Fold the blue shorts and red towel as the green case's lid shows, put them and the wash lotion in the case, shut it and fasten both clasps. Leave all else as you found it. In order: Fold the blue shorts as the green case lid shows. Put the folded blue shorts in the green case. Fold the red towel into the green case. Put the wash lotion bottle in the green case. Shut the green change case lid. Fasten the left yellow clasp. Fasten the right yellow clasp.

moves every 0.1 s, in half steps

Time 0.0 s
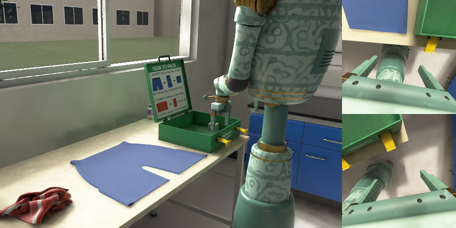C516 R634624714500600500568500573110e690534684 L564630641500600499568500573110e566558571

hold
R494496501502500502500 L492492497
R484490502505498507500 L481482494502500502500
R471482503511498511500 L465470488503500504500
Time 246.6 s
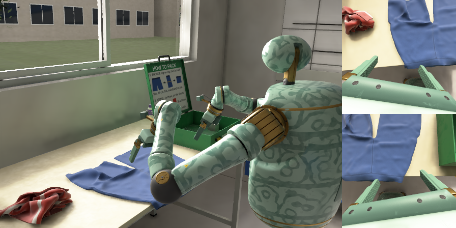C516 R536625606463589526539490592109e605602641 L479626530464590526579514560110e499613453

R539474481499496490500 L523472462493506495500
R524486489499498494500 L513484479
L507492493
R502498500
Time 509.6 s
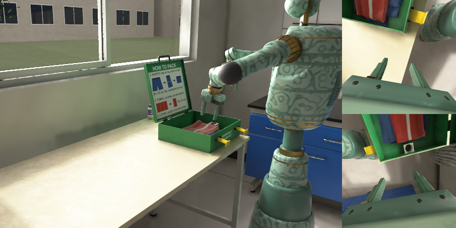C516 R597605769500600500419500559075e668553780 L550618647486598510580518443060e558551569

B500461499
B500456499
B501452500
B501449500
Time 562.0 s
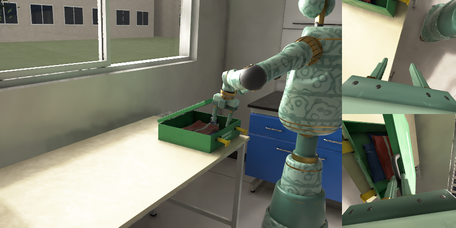C516 R580604710441569542444428540013e658572743 L560618620485598509583518448060e574551544

R520544486e511514495
R518544486e509514495
R518546488e511516493
R518546488e511518491
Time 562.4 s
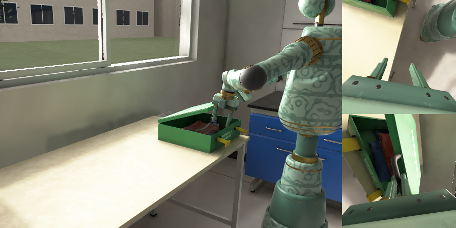C516 R584614707441569542444428540013e660576742 L560618620485598509583518448060e574551544

R515544490e511516491
R515546490e509516491
R515546490e507514493
R513548492
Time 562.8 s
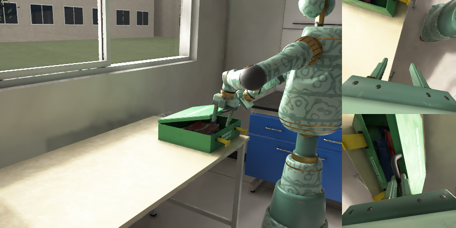C516 R587624705441569542444428540013e662579740 L560618620485598509583518448060e574551544

R511548491
R509548493
R509546493498500498500
R508538497
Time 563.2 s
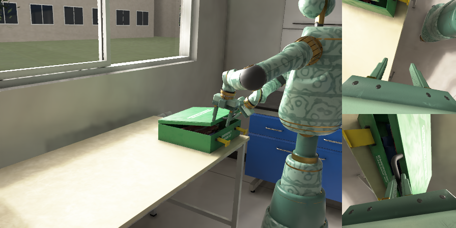C516 R588635704442570542443428540013e663582738 L560618620485598509583518448060e574551544

R506526497
R504514499
hold
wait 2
R500500500
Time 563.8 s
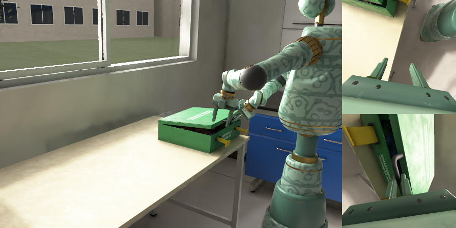C516 R589637703442570542443429541013e664583737 L560618620485598509583518448060e574551544

R500504500
R502510500
R502510500
R502510500500500502500
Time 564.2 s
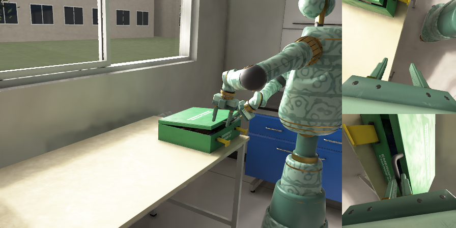C516 R589639703442570542443428540013e664584737 L560618620485598509583518448060e574551544

R502510500
R502510500e494498497
R500510500
R500510498
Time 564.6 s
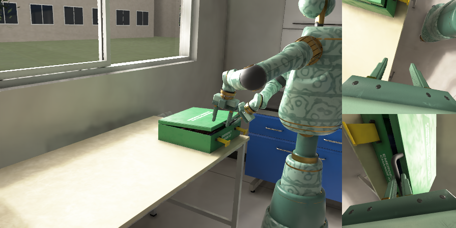C516 R589641703441569542444428540013e664584736 L560618620485598509583518448060e574551544

R500510498
R502510498
R502508500
R502510500
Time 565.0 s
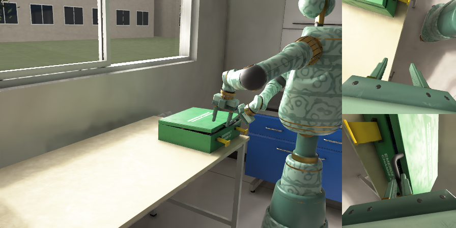C516 R589644703441569542444428541013e664584736 L560618620485598509583518448060e574551544

R500510500
R500510500
R500510500
R502510500
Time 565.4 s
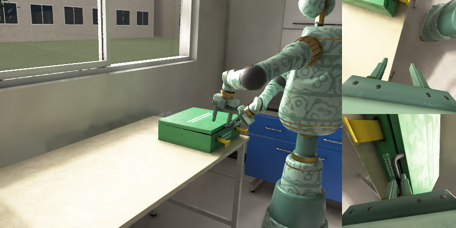C516 R589646703441569542444428541013e664585735 L560618620485598509583518448060e574551544

R502510500
R502510500
R500510500
R500510500
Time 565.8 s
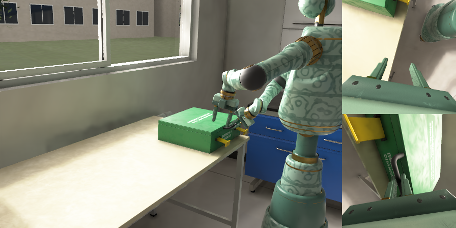C516 R589648703441569542444428540013e664585734 L560618620485598509583518448060e574551544

R502512498
R500500500
R502498498
hold
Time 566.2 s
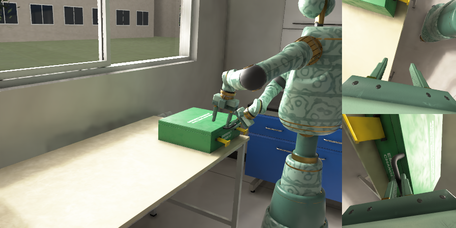C516 R589648703441569542444428540013e664585734 L560618620485598509583518448060e574551544

hold
hold
hold
R504498499 L505506509503502504500
R504498499500502500500 L510516519509504511500
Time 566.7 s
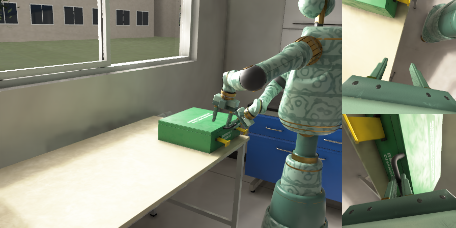C516 R589648703441569542444428540013e664585734 L561619622483598511582521447060e574551544

L516528530512504516500
L520534537516506520500
L523534543517506522500
L523534543519506525500
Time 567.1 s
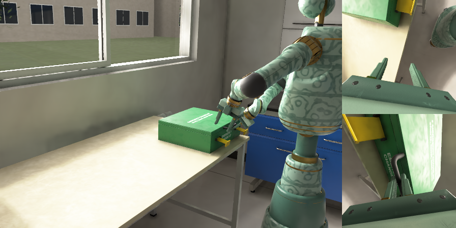C516 R589648703441569542444428541014e664586734 L565626630470592523576538447060e575558547

L523536543519508525500
L523536543517508524500
R502500498 L523536543517506524500
L521534543519506525500
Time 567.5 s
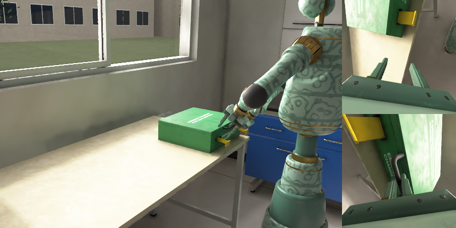C516 R589648703441569542444428541014e664586734 L569634639456582536565557450060e579569550

L521536541519508523500
L523536541517508522500
L525538543517506524500
L525538545519506525500
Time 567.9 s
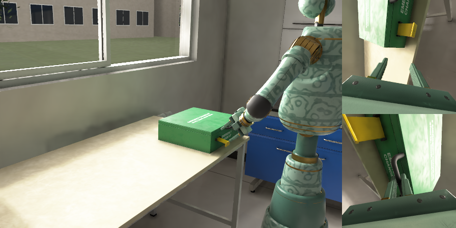C516 R589648703441569542444428541014e664586734 L574642648445568548551573455060e585580555

L525540545519506523500e530546534
L525542545520506521500
L525544545520506521500
L527546546518504518500
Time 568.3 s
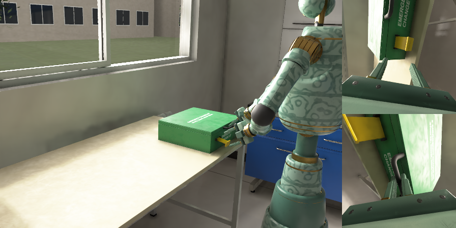C516 R589648703441569542444428541014e664586734 L578652658438552559538586464060e592590563

L526546548518504518500
L527544546518506518500
L522536537516506516500
L517526526511504511500
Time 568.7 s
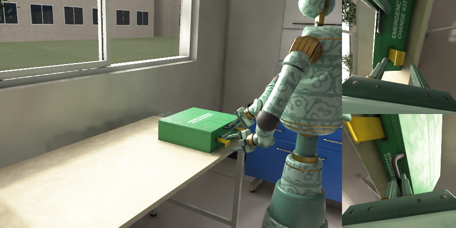C516 R589648703441569542444428541014e664586734 L583660667435536567526593474060e601598573

L508514513505500507500
L504504502502500502500
hold
hold
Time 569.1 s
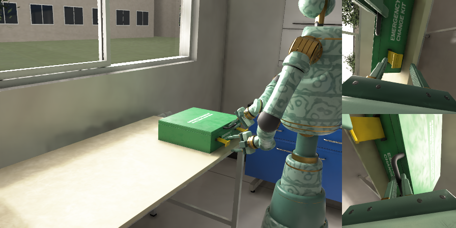C516 R589648703441569542444428541014e664586734 L584661668435534567524594476060e603600575

hold
hold
L498500500
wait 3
L498498502
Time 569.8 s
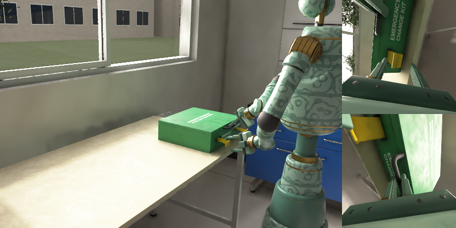C516 R589648703441569542444428541014e664586734 L584661668434534567524594476060e603600575

L493498505e491498509
L489498509
L488496513
L486496514
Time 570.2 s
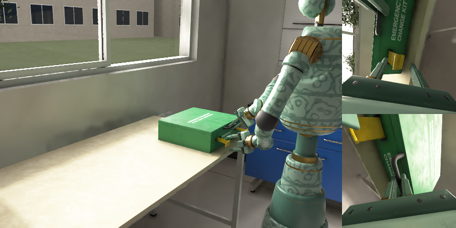C516 R589648703441569542444428541014e664586734 L582661670435534567524594476060e601599577

L486496514
L486498512
L489496511
L491490509
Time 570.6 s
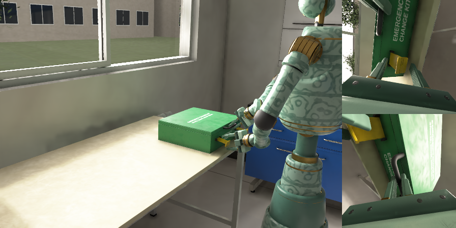C516 R589648703441569542444428541014e664586734 L579661672434534567524594476060e600599579

L493484507
L496480503
L496480501
L496478503
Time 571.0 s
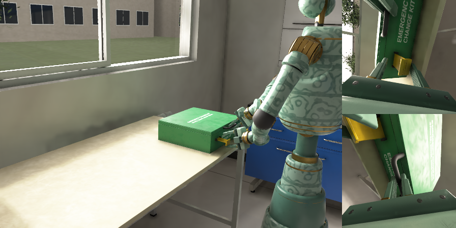C516 R589648703441569542444428541014e664586734 L578657673435535567524594475060e598598578

L496478503
L496478501
L496480501
L496480501
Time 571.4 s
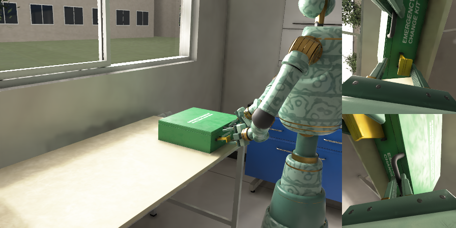C516 R589648703441569542444428541014e664586734 L577652674434534567524594476060e597597577

L498480502
L496480503
L495482505
L495480505
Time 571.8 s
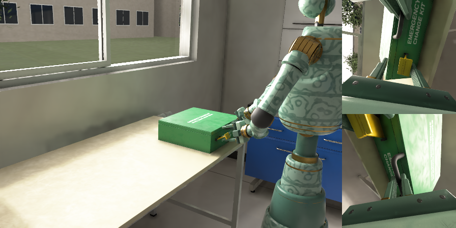C516 R589648703441569542444428541014e664586734 L576649675435534567524594476060e596596576

L493480505e488494503
L491482505
L491484505
L493486505
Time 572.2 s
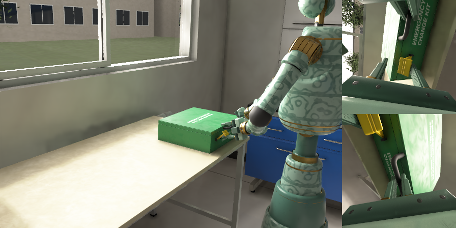C516 R589648703441569542444428541014e664586734 L575645676435534567524594476060e594595576

L493490505
hold
L500498500
hold
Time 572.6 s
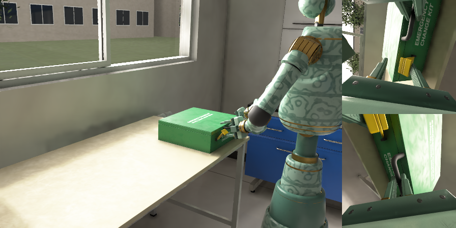C516 R589648703441569542444428541014e664586734 L574644677435534567524594476060e593594576

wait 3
L498498500
L498496502
L496494503
L496494503
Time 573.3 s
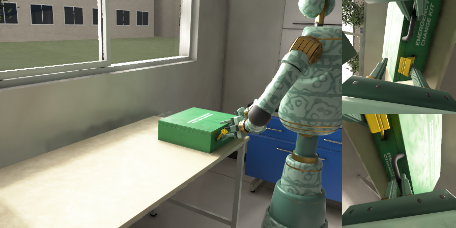C516 R589648703441569542444428541014e664586734 L573643677434534567524594476060e593594576

L496496503
L496496503
L498496504
L498494504
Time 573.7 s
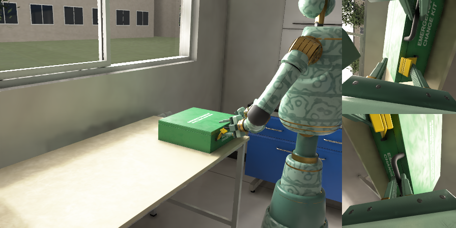C516 R589648703441569542444428541014e664586734 L572642678434534567524594476060e592594577

L496494503
L496496501
L496496501
L496496503
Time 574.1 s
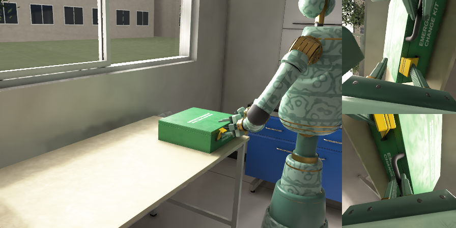C516 R589648703441569542444428541014e664586734 L571642678434534567524594476060e592594577

L495496505500498502500
L496498503
L496498503500500500500
L494498503
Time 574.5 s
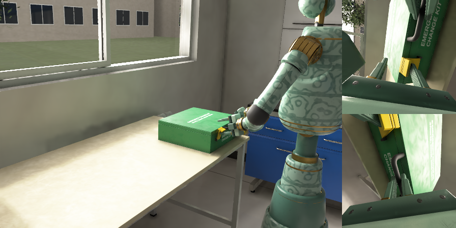C516 R589648703441569542444428541014e664586734 L570641679434534567524594476060e591594578

L494498503
L496498503
L496498503
L496500503
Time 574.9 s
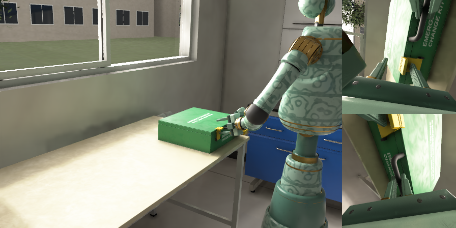C516 R589648703441569542444428541014e664586734 L569641680434534567524594476060e591593578

L496500503
L495498505
L496498503
hold
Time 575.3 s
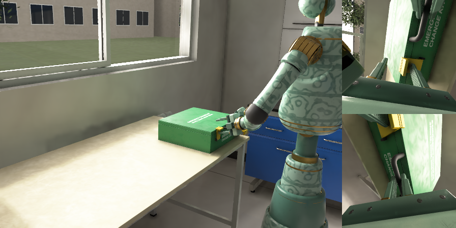C516 R589648703441569542444428541014e664586734 L568641681434534567524594475060e591593579

hold
hold
R507494495 L500498498
R515486490500500500505 L505496495
R526480487 L511496489
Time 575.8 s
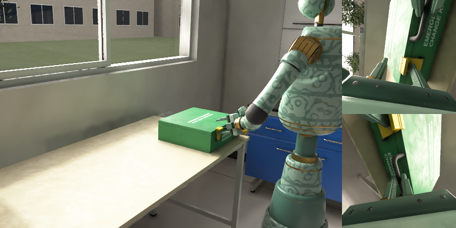C516 R591647702441569542444428541019e665586734 L568641680434534567524594476060e591593579

R534478488502498502511 L516494486
R537484496503496504500 L518494484
R538492505507496509508 L516494484e499496488
R539498511507496511500 L514494484
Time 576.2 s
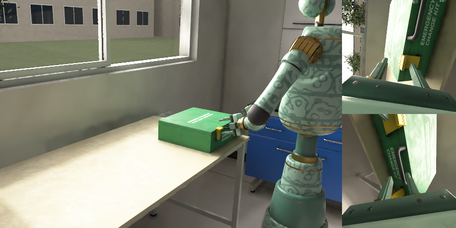C516 R598644701438566542446425538034e670587736 L572640677434534567524594476060e591593576

R543502511507494511508 L512492483
R543502513509494511500 L512492481498500500500
R540504515509494511504e528498518 L510492481496500498500
R538510517507496511500e524496517 L506492481497500496500
